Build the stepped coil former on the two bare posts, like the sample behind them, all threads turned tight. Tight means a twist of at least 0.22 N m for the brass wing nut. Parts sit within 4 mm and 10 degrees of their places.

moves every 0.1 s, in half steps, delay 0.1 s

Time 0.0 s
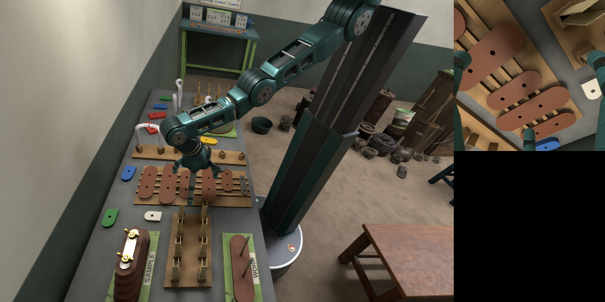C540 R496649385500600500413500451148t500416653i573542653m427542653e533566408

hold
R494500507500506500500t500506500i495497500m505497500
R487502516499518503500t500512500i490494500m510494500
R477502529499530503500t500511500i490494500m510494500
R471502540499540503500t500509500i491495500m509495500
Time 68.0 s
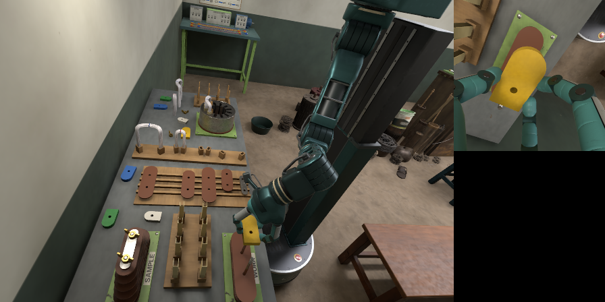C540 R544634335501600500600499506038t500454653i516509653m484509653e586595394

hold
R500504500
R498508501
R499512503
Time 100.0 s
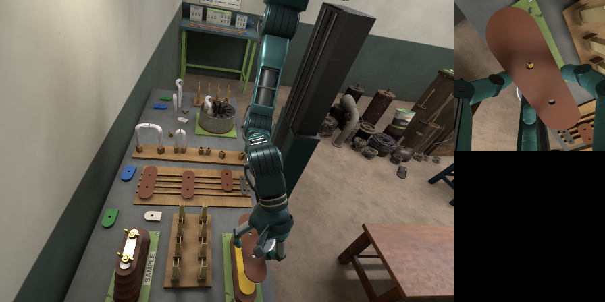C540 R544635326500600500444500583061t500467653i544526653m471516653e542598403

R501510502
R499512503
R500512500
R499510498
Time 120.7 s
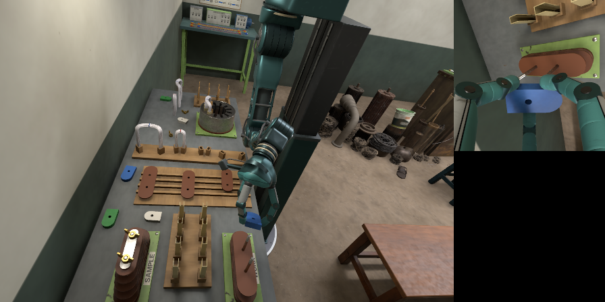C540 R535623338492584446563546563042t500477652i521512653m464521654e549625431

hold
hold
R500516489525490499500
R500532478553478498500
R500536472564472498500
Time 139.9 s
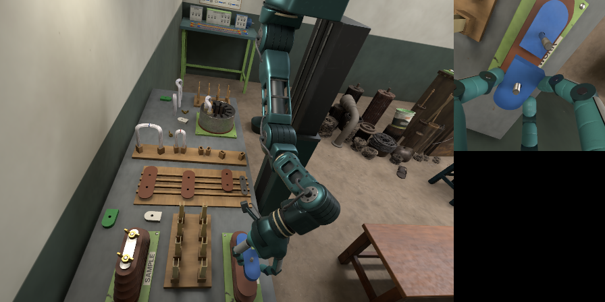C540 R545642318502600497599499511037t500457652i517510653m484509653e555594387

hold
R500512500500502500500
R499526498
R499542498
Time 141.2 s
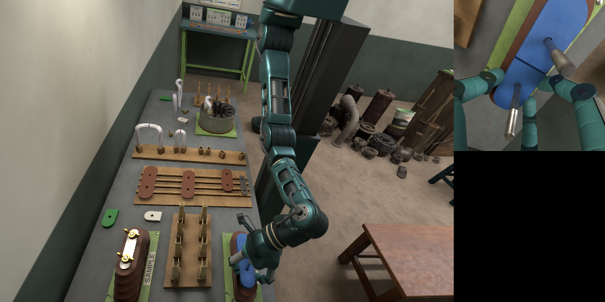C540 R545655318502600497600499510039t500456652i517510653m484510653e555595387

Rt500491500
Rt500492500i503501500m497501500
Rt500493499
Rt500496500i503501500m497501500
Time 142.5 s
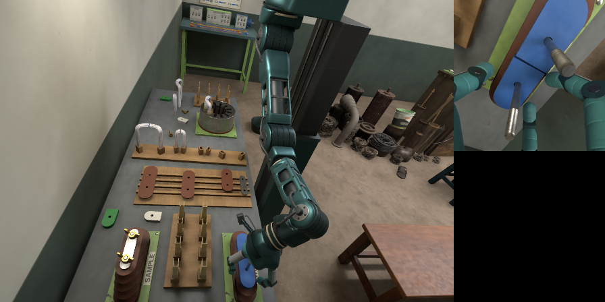C540 R545654318502600497600499510064t500442653i528516653m473515653e555595387

R497410503
R491392510
R464410534
R436444560
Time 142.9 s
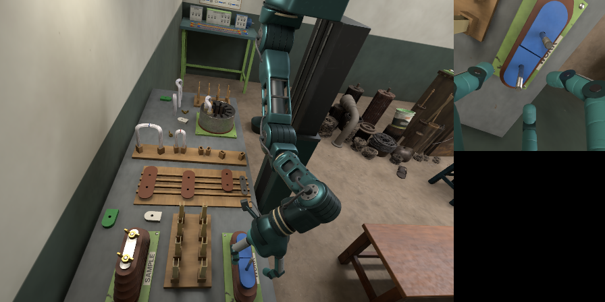C540 R543635319502600496600499510065t500442653i528516653m472516653e553595387

R417480578
R408498584503500501500
R407510586
R408514584
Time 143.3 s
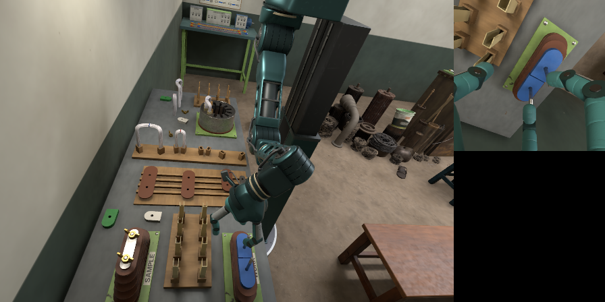C540 R525630336502600497600499510065t500442653i528516653m472516653e544607398

R408518584
R410518583503500501500
R411518585
R411516585
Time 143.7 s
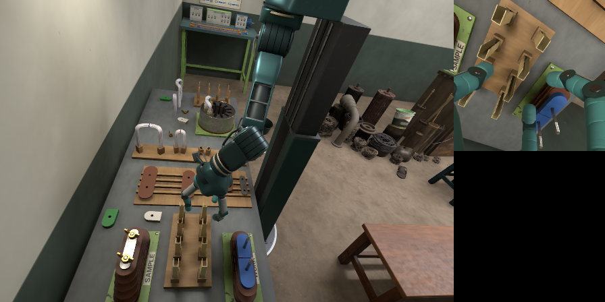C540 R505634354501600498600499510065t500442653i528516653m472516653e535615410

R410516583503502501500
R410516583
R410516583
R410518583501500502500
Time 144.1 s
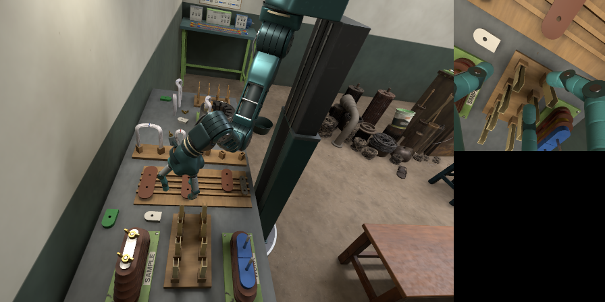C540 R486638372501600499600499509065t500442653i528516653m472516653e528619422

R410522583
R414528581
R419546577503500501500
R426558568
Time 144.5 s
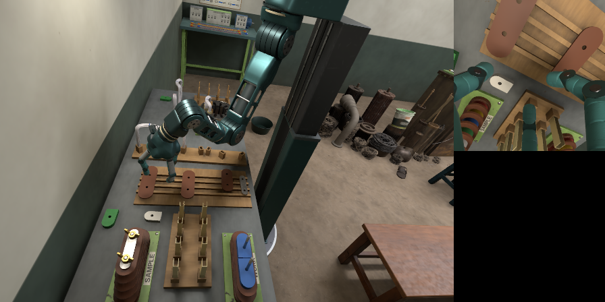C540 R467643389501600499600499509065t500442653i528516653m472516653e523622431

R451560545
R477552522
R492532507
hold
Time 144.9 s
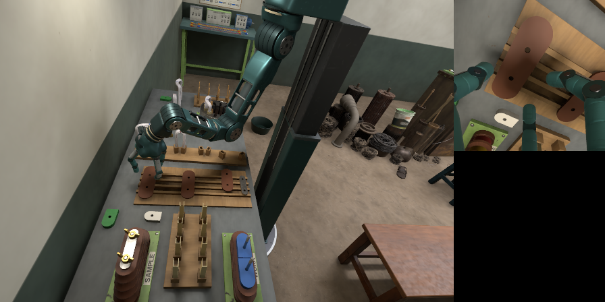C540 R458655398501600500600499509065t500442653i529516653m472516653e523623436

hold
hold
R502528499501500502500
R502554499
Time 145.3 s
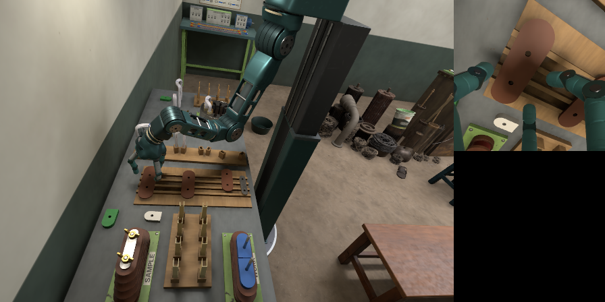C540 R457656397500600500600500509065t500442653i528516653m472516653e524623437

R502552499
R500536500
R500524500
R500520500
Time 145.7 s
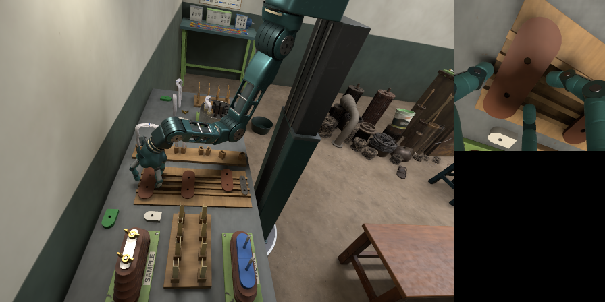C540 R458666397500600500600500509065t500442653i528516653m472516653e526624438

hold
hold
hold
Rt500510500
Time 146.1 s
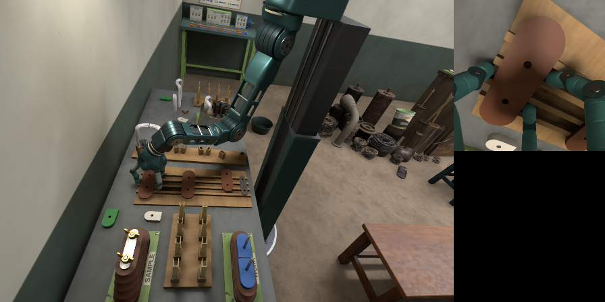C540 R458668397500600500600500509065t500442653i529516653m472516653e526624438

hold
Rt500510500
Rt500510499
Rt500510499m499500500
Rt500510498m499500499
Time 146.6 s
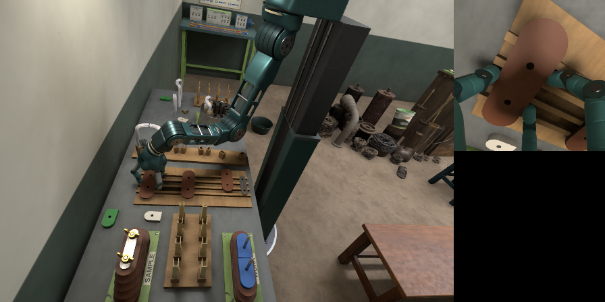C540 R458668397500600500600500509060t500452653i529517653m471517653e526624438

Rt500511499i499499500
Rt500511498i498499499
Ri497498499m501499499
Rt500511498m502499500
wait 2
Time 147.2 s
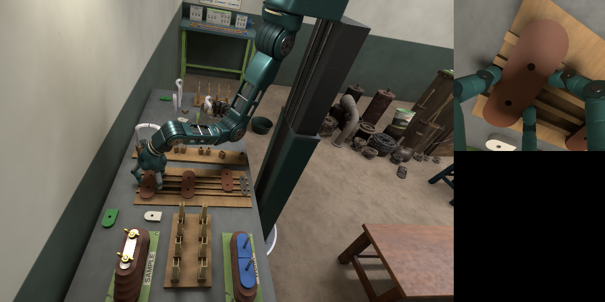C540 R458668397500600500600500509060t500453653i529517652m471517652e526624438

R507480491498502501500
R515456477497502499500
R530436456497504499500
R542426438497504499500
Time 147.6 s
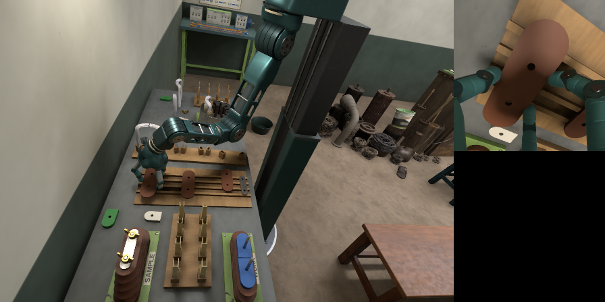C540 R461660392500600499600500507060t500453653i529517652m471517652e526624436

R550422431499504498500
R555422427499504498500
R561430426500502500500
R566438429
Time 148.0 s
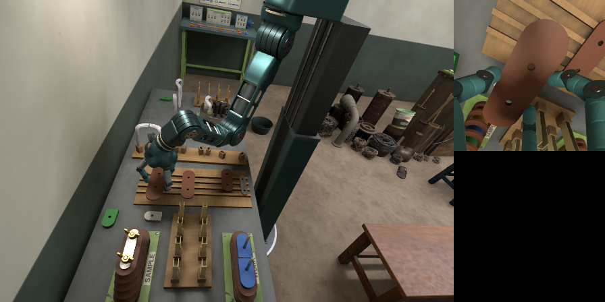C540 R473644377500600498600500505060t500453653i529517652m471517652e525620424

R575450428500498500500
R581460427500498500500
R588468429500498500500
R591474430500496500500
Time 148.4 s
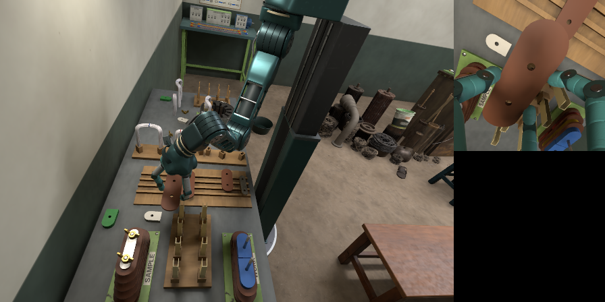C540 R490634362499600498600501506060t500453653i529517652m471517652e530616413

R593482431502496499500
R593486431503496501500
R595492430
R596496432500498500500
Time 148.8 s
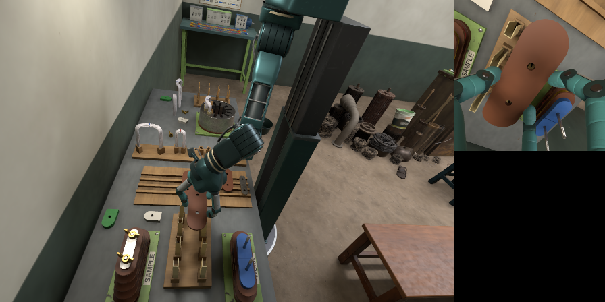C540 R511631347498600499600502508060t500453653i529517652m471517652e539611403

R596500434
R596504434
R597510436
R595514441501502497500
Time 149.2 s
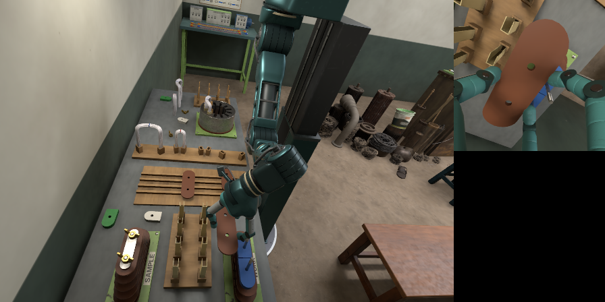C540 R532632333498600500600502509060t500453653i529517652m471517652e549604394

R575514455
R550512469502502499500
R525508486
R507502495
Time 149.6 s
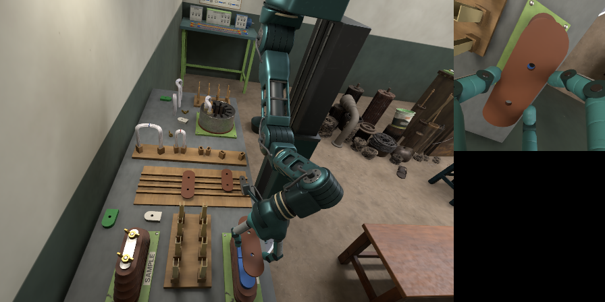C540 R544635326498600501600502507060t500453653i529517652m471517652e555597389

hold
hold
R499504503497500499500
R499508503
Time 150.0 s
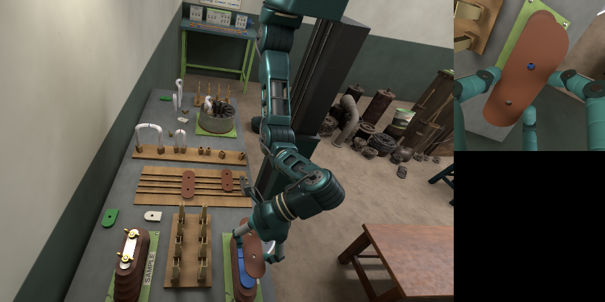C540 R544636326499600501600501507060t500453653i529517652m471517652e555598389

R500510500
R499510498
R500510500
R501508502
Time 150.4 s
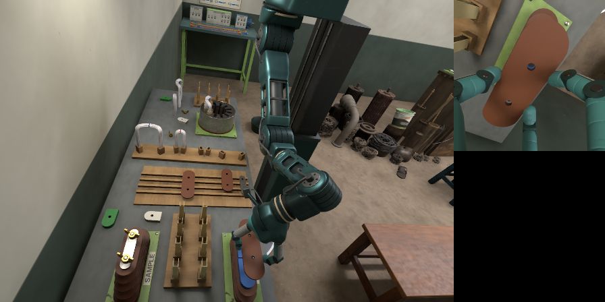C540 R544638326499600500600501507060t500453653i529517652m471517652e555598390

hold
R500500500
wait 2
R500510500
R500520500
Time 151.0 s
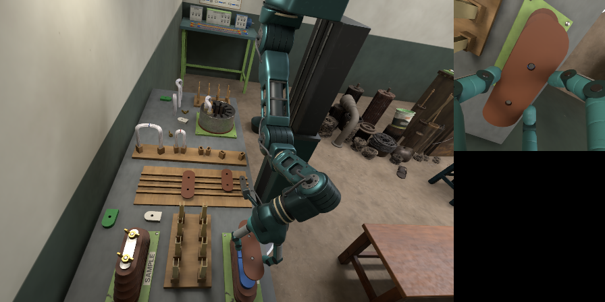C540 R544639326499600500600501507060t500453653i529517652m471517652e555599390

R501524502
R501518502
R500514500
R500510500
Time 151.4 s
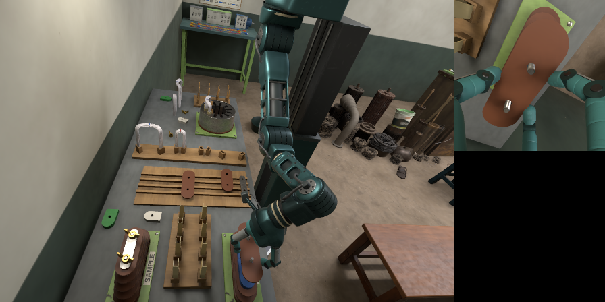C540 R544643326499600500600501507060t500453653i529517652m471517652e555600391

R500506500
hold
hold
hold
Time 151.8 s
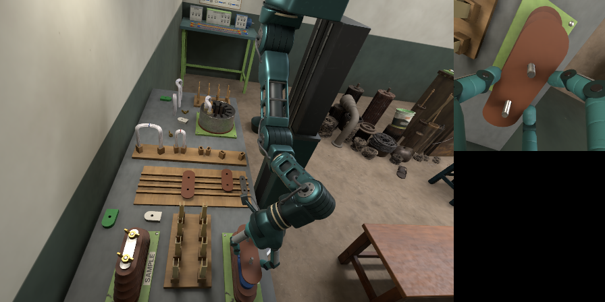C540 R544644326499600500600501507060t500453653i529517652m471517652e555600391

R498508501499500498500
R499520503497500499500
R499530503
R500536500
R500534500
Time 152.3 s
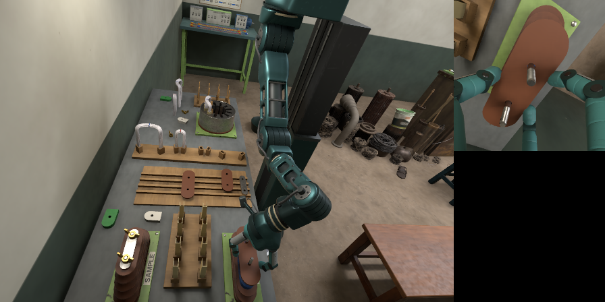C540 R544649326500600499600500507060t500453653i529517652m471517652e555602393

R500526500
hold
hold
hold
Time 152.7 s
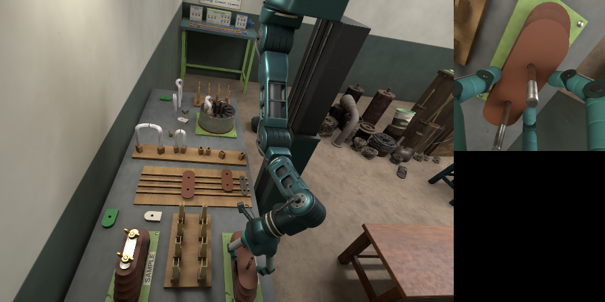C540 R544654326500600499600500507060t500453653i529517652m471517652e555602393

R500500500t500491500i504502500m496502500
hold
Rt500491500
Rt500491500i503502500m497502500
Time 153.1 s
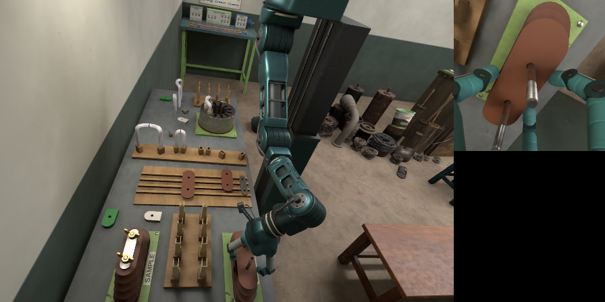C540 R544654326500600499600500507069t500446653i532518652m468519652e555602393

Rt500491499i501501500m499501500
R501500502t500493499
Rt500495500
hold
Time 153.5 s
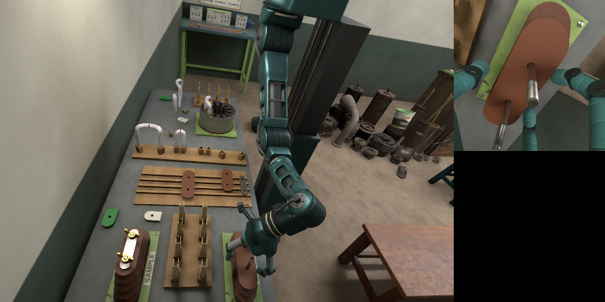C540 R544654326500600499600500507078t500436652i534519652m466520652e555602393

Rt500498500
Rt500497500
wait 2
R500470500t500498500
R500438500
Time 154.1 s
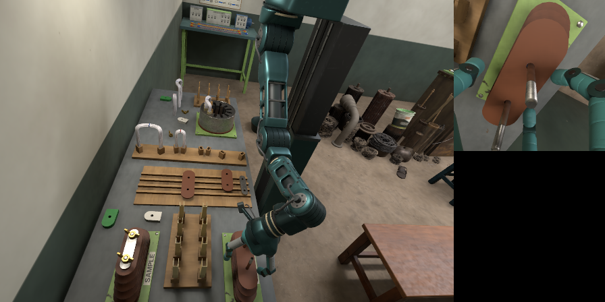C540 R544652326500600499600500507081t500431652i534519652m466520652e555602393

R496408500t500498500
R483396507t500498500
R446418517
R409456532t500498500
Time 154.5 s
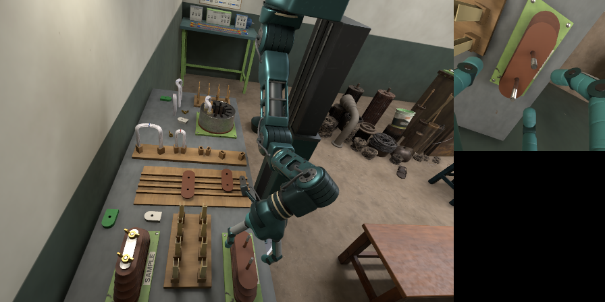C540 R539632327500600498600501507083t500429652i534519652m466520652e552599391

R386490539
R382506540t500498500
R382516540t500498500
R384520539
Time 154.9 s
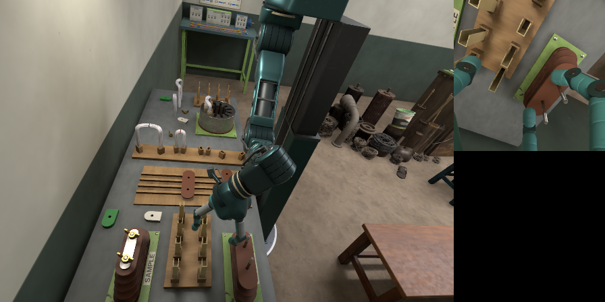C540 R514632335500600499600500507084t500427652i534519652m466520652e540604396

R386522539t500498500
R384522539t500498500
R382522538t500498500
R384522537t500498500
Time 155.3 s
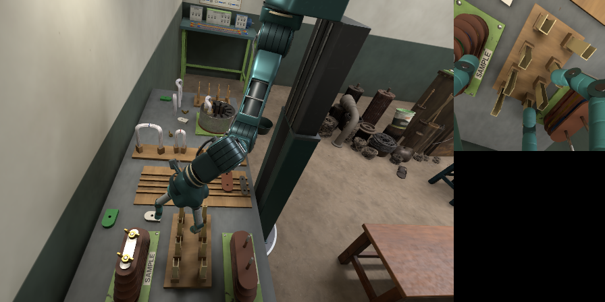C540 R489637343500600499600500507086t500424652i534519652m466520652e528607401

R384522539t500498500
R384522539t500498500
R386526539t500498500
R388532538t500498500
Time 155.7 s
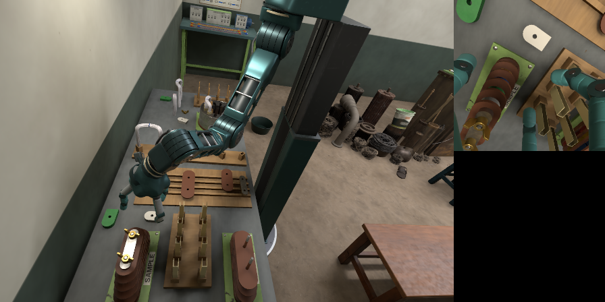C540 R464642352500600499600500507088t500421652i534519652m466520652e516605406

R394548536
R407562532501500502500t500499500
R438562522
R470552510
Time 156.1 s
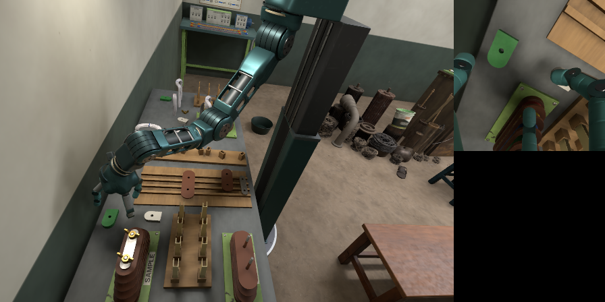C540 R445654358500600500600500507089t500420652i534519652m466520652e506602409

R492530501
hold
R502500499
hold
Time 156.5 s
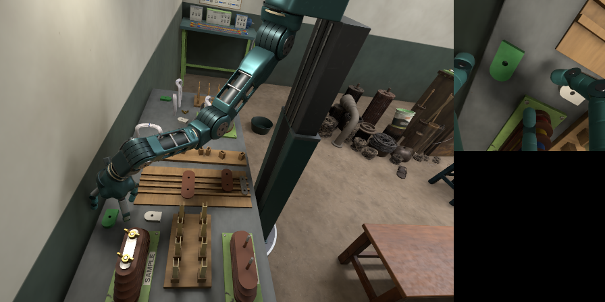C540 R444658359500600500600500507089t500420652i534519652m466520652e506602409

Ri497498501m503498501
Ri498499501m502499501
Ri498499501m502499501
Ri498499501m502499501
Ri498499501m502499501
Ri498499501m502499501
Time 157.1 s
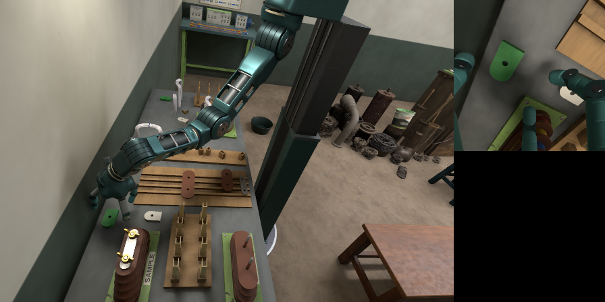C540 R444658358499600500600501507084t500420652i530518654m469518654e506602409

Ri497498501m503498501
Ri496498500m504498500
Ri496498500m504498500
Ri495497499m505497499
Ri495497499m505497499
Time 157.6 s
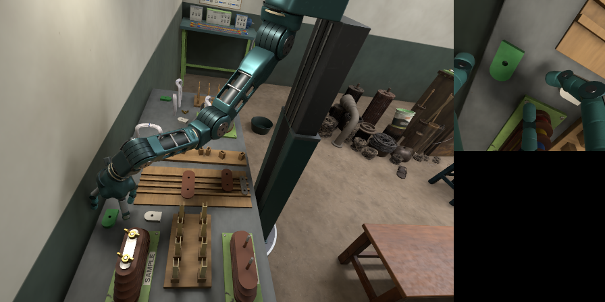C540 R444658358500600500600501507078t500420652i527515655m473516655e506602409

Ri495497499m505497499
Ri496498499m504498499
Ri496498499m504498499
R500504500i496498499m504498499
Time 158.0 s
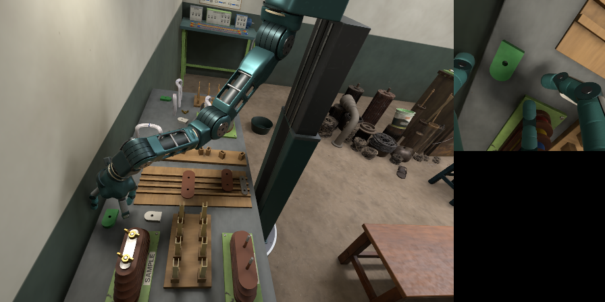C540 R444658358500600500600501507070t500420652i521512653m478512653e506602409

R500510500i496498500m504498500
R500514500500502500500i496498500m504498500
R500514500
R500512500i498499499m502499499
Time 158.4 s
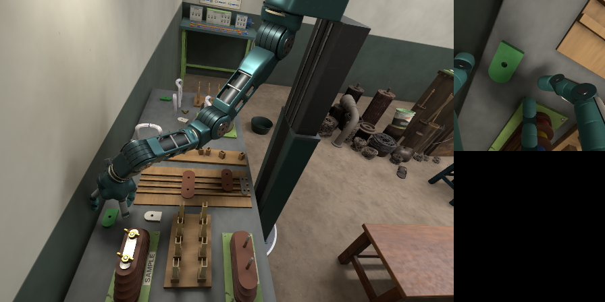C540 R444660359500600500600500507063t500420652i517510653m483510653e506602409

R501512502
R503514501
R503516501
R500526500
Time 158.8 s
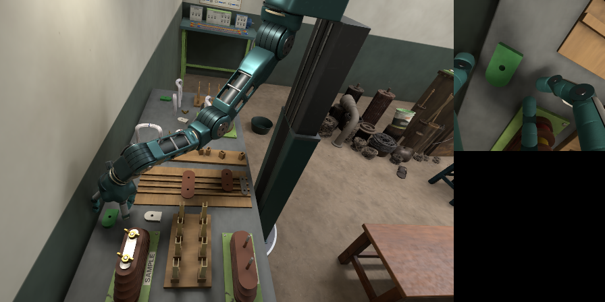C540 R444663359500600500600500507061t500420652i515509652m484509652e506602409

R500536500
R500532500
R500522500
R500512500
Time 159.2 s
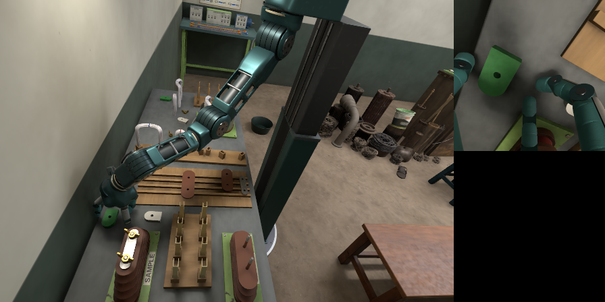C540 R444669359500600500600500507061t500420652i515509652m484509652e505601408

hold
hold
hold
Rt500507501
Rt500510502
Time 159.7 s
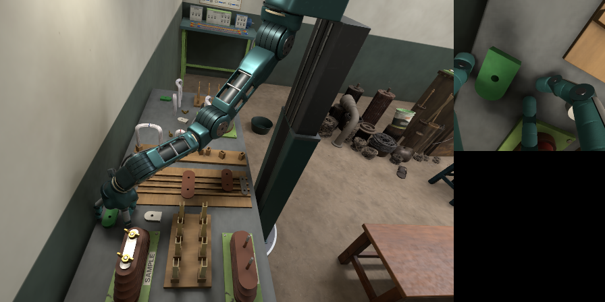C540 R444670359500600500600501507061t500420652i515509652m484509652e505601408

Rt500510502
Rt500510501
Rt500508501
Rt500507500
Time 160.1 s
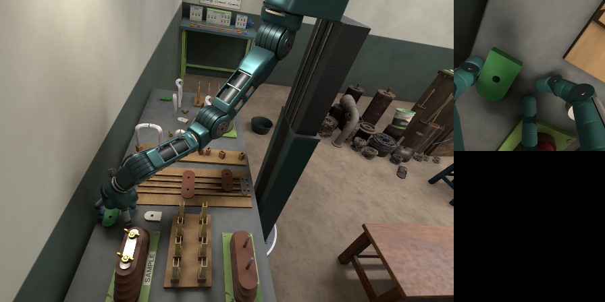C540 R444670359500600500600501507052t500433654i515509652m484509652e505601408

Rt500506500
hold
Rt500505499
hold
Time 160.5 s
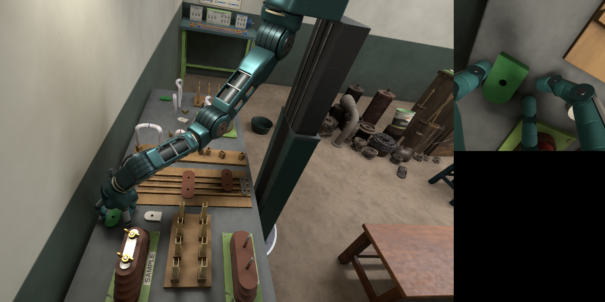C540 R444670359500600500600501507047t500440654i515509652m484509652e505601408

Rt500504499
Rt500504499
Rt500505499
Rt500510499
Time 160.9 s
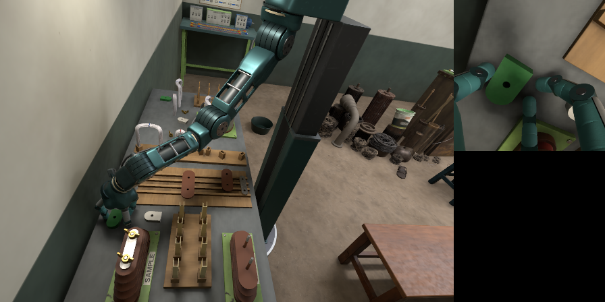C540 R444670359500600500600501507044t500445653i515509652m484509652e505601408

Rt500509500
Rt500508500
Rt500507500
Rt500507500
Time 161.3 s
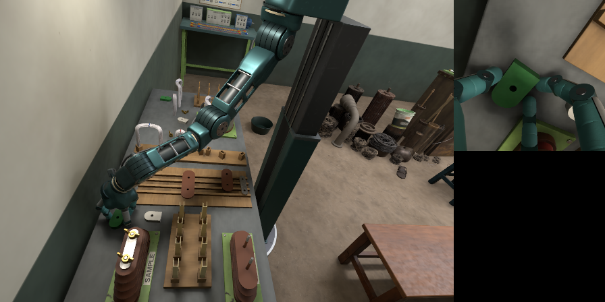C540 R444670359500600500600501507037t500455653i516509652m484509652e505601408

Rt500507499
Rt500508499i498499500
Rt500508499i497498500
Rt500508499m501499500
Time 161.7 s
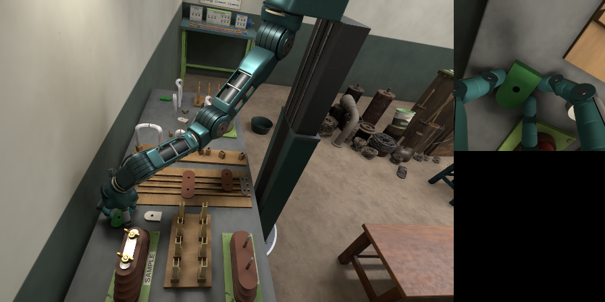C540 R444670359499600500600501507036t500459653i517510653m484509652e505601408

Rt500508499i496498499
Rt500509498i495497498m502499500
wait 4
R500502500
hold
hold
